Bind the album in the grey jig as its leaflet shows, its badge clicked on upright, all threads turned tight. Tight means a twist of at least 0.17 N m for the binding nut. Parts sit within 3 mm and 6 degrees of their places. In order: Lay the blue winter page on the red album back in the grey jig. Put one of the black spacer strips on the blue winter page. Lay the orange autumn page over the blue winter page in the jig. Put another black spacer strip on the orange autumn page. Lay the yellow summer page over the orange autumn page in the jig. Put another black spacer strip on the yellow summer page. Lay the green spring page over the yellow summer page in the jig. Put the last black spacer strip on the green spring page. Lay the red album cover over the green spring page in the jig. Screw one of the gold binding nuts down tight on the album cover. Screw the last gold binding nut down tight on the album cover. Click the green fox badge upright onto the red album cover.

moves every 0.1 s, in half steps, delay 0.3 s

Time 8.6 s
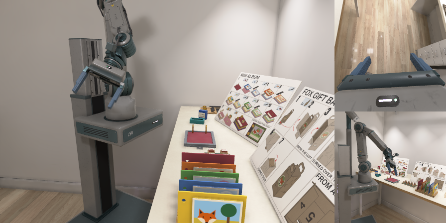C515 R438538421461572442410458508110e435444521

R501500497
R504498492499504498500
R509496484500510494500
R517496475499516490500
R522496467497520486500
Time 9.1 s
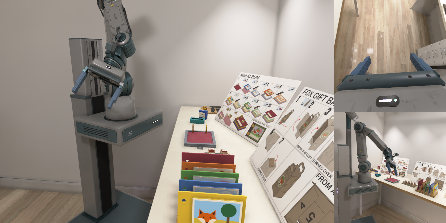C515 R438538421461572443410458509110e436444521

R532498457498524482500
R539502448498528477500
R548508443499532473500
R558512437500536470500
R568518434501540466500e539512412
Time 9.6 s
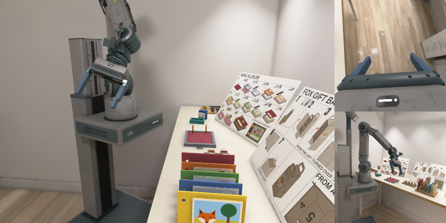C515 R444537412461576449408471526110e440443512

R577528430502542463500e534518405
R583536428504544458500e531526400
R595540426506544456500e528534399
R599542427509546454500e522542399
R601546431512546451500e517548399
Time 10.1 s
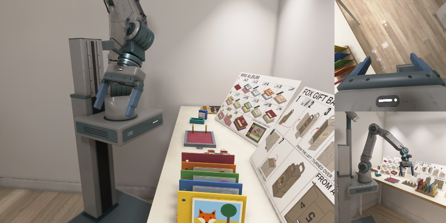C515 R462543394471588463419498558110e451446489

R603544432514546450500e510552403
R600540435516544450500
R594536437517542452500
R587530440518542454500
R579522442518538455500
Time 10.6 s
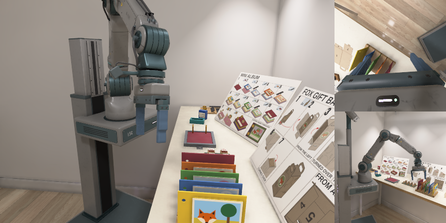C515 R490555375500598480456518588110e457457461

R568516446519534457500
R556510453516530461500
R544504457513526466500
R532500463512522473500
R524500472510516480500
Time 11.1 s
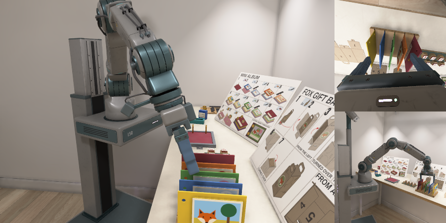C515 R511562359536593491497511599110e457474441

R515500482507510485500
R507500491
R501500497501502497500
hold
hold
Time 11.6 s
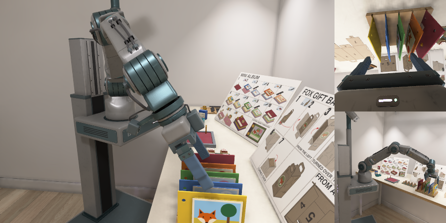C515 R518562351553584493514500599110e454484432

R500500500
R502502499500500500460
R504510494498500501460
R506522492498498501460
R505538496500498500460
R502546499
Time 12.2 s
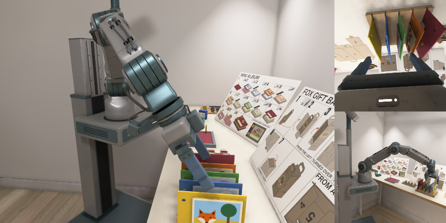C515 R518562351553584493514500599093e454485432

R498542501
R498530501
R500514500
R500504500500500500470
hold
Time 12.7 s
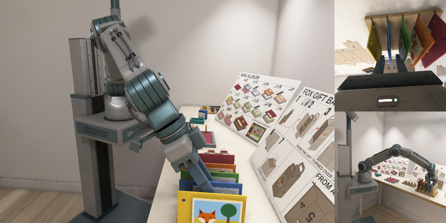C515 R519571350553584493513500599030e454489429

hold
R501500502
R501492502
R501470502
R500442500
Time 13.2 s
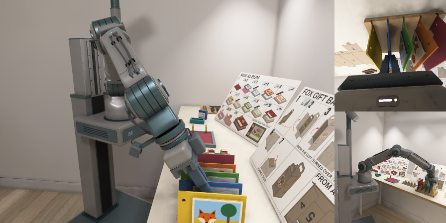C515 R519573350553584492513500599006e454490428

R500414500
R500398500
R501392502498502501500
R505402509496508501500
R519424531490520501500
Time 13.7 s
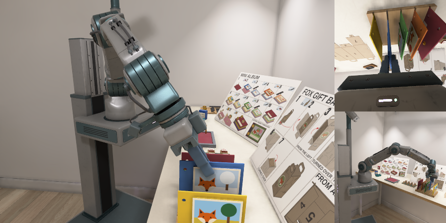C515 R519559350553584493513500599006e454486431

R534446560484530503500
R544464588481538507500
R542480600480542509500
R533494601482542510500
R526504597485538512500e545454609
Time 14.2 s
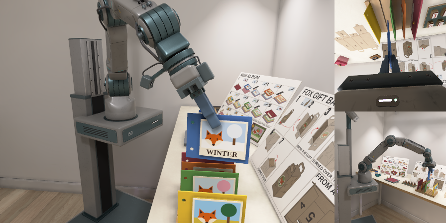C515 R526537362547584473534511593006e459464453

R519514591485536512500e539470592
R512522587487534511500e536480578
R506526585489532510500e535488570
R500534585489534512500e537494563
R494540585488534513500e541502558
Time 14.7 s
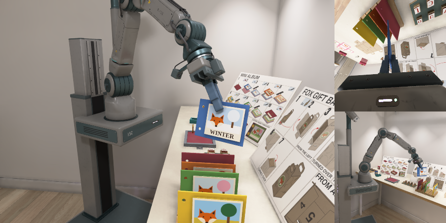C515 R533538386527581449560528575006e468452477

R486548588488536515500
R474560594487542517500
R464570595488546521500
R457578594491546522500
R450586586493546522500
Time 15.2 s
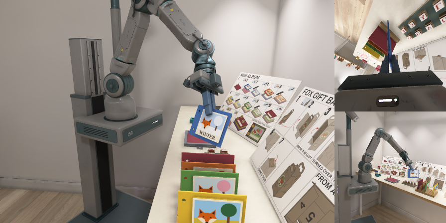C515 R531549409499577436576542550006e478451494

R446590576495544521500
R454580561496536518500
R468562537498526513500
R483540519501518508500
R494518506
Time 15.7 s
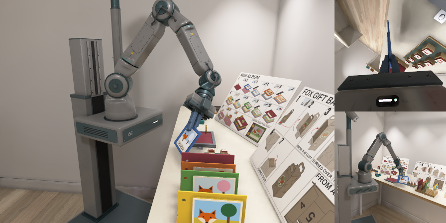C515 R517574434456566439578562511006e503464503

hold
hold
hold
R506500498
R509502497500500500540
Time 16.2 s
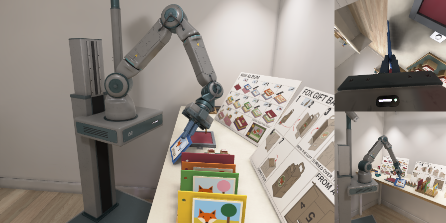C515 R515579436449565443576564505006e508469503

R508502497500500500540
R504500499500500500536
hold
hold
hold
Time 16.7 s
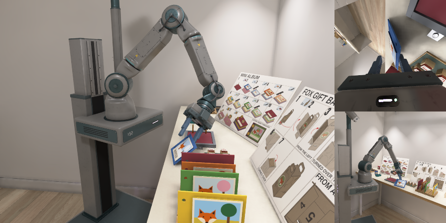C515 R516579436449565443576564505046e508469502

R500502500500500500536
R506510500
R513518502500500500524
R515516507
R515506514
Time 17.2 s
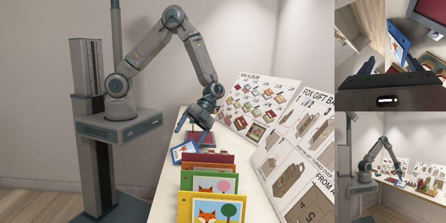C515 R517580436449565443576564505093e508469502

R514494514506502492500
R508486512515504482500
R501488510522506477500
R496496508525508474500
R493508509524510472500
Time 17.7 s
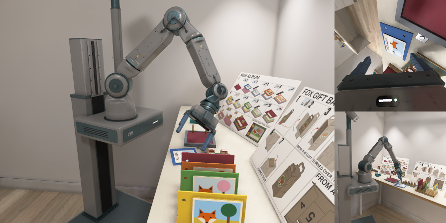C515 R521581438451568446579561506110e510471503

R488518508524510472500
R489522510526508472500
R489522510526508472500
R487522511526508472500
R487522511526510472500
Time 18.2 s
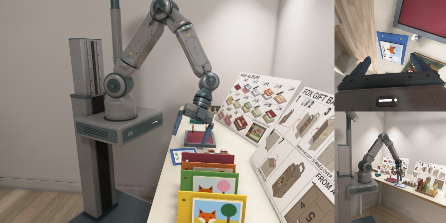C515 R519583441467588467592538510110e497462495

R487522511526510472500
R489520510524508472500
R492514507518506479500
R493508505514504486500
R498504505508502493500
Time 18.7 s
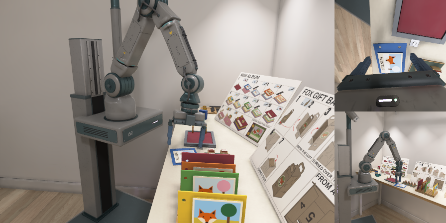C515 R515589444493600493599507508110e483457480

hold
hold
R500500500
R500502500
R501510502
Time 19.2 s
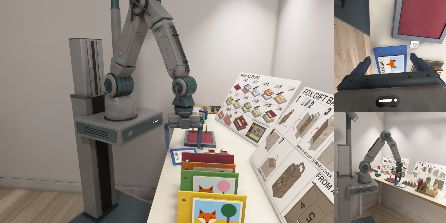C515 R514590445500600500600500506110e479457475

R503520503499498498500
R503524503
R501522502
R500512500
hold
hold
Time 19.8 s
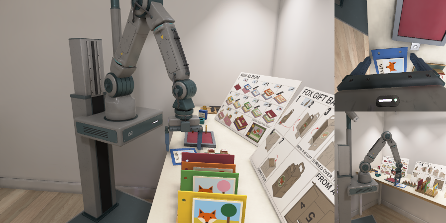C515 R515595445501600499600499507110e482460473

R500502500500500500484
hold
hold
hold
R500498500500500500491
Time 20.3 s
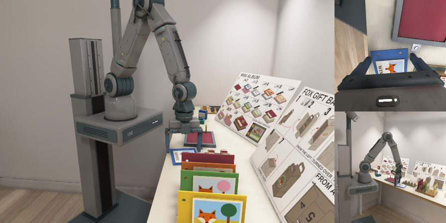C515 R515595445500600499600500507099e482460473

R500484500
R503466503500502500500
R516450520500506500500
R530444538500510500500
R543450555500512500500
R548460564500512500500
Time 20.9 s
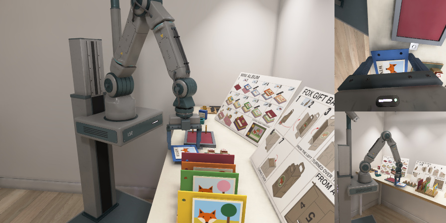C515 R516589447500600499600500505099e479456478

R551472571500512500500
R550484576501512502500
R546492577503512501500e514500527
R541496575502512499500e512500523
R528500560500510500500
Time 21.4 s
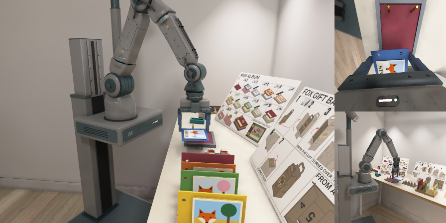C515 R529579465500600499600500494099e480453491

R515502543500506500500
R505502521
hold
hold
hold
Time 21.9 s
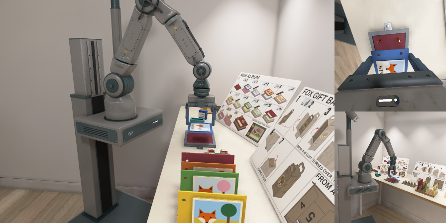C515 R536579479500600500599500486099e482453495

R501502510494498500500
R502504523485498501500
R503506527484498502500
R502506525486498503500
R502504516
R500502511
